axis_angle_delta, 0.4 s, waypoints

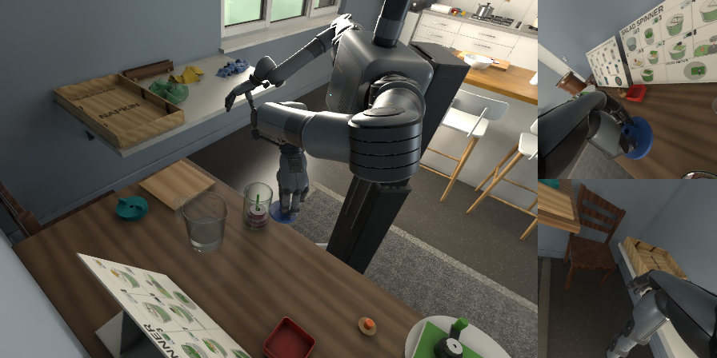R 402 -459 79, 0 0 -100, 100 0 0, 96, tips 17 -13 122, 29 106 123, 6 107 125, -18 107 121. L 300 266 198, 0 0 -100, 14 -99 0, 17, tips 17 -30 123, 25 -64 124, 6 -63 124, -13 -42 57. Base. Camera 436 794 747, -12 -75 -65, -99 8 10

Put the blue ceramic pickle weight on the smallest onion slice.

right position: 0.1 0.0 -0.1; rotation: 0.93 0.33 0.15 0.1
left position: 5.4 -10.3 -1.2; rotation: 0.00 0.00 -1.00 16.7; gripper: 0.3; thumb: 0.2 -1.7 -0.5; index: -0.1 0.8 -0.2; middle: 0.0 0.8 -0.3; ring: 0.0 0.0 0.0
base: 0.0 0.0 0.0
